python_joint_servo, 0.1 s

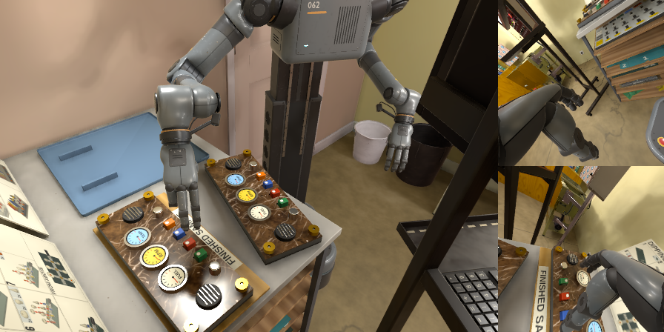R joints -3 48 9 107 43 -69 11, 528 -484 1033, 0 -1 -100, 100 -8 0, 96, tips 17 -13 122, 29 106 123, 6 107 124, -13 40 66. L joints -52 17 -9 132 32 -46 -37, 252 250 842, 0 0 -100, -87 50 0, 80, tips 17 2 123, 28 -94 124, 6 -95 125, -17 -96 121. Torso joints 798. Base. Camera 1065 -492 1533, -77 20 -60, 24 97 1
right.servo_j([-0.059, 0.842, 0.162, 1.874, 0.753, -1.204, 0.195])
right.gripper.move(0.096)
right.move_thumb(0.017, -0.013, 0.122)
right.move_index(0.029, 0.106, 0.123)
right.move_middle(0.006, 0.107, 0.124)
right.move_ring(-0.013, 0.040, 0.066)
left.servo_j([-0.912, 0.303, -0.158, 2.300, 0.562, -0.810, -0.643])
left.gripper.move(0.080)
left.move_thumb(0.017, 0.002, 0.123)
left.move_index(0.028, -0.094, 0.124)
left.move_middle(0.006, -0.095, 0.125)
left.move_ring(-0.017, -0.096, 0.121)
torso.move(0.798)
base.move(0.000, 0.000, 0.000)

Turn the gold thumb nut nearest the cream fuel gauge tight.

right.servo_j([-0.047, 0.864, 0.176, 1.830, 0.816, -1.183, 0.107])
left.move_thumb(0.016, 0.001, 0.123)
left.move_ring(-0.016, -0.095, 0.121)
